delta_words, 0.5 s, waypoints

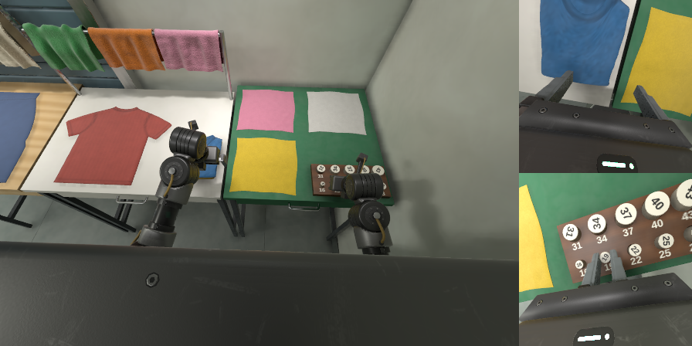R 285 710 343, 5 88 48, 99 0 -11, 18. L -179 660 397, 1 96 29, 100 0 -4, 110. Base. Camera 1563, 0 88 48, 100 0 0

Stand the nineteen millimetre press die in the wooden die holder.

R down 6 close 5 L right 1 near 1 tipnear 1 B500500500
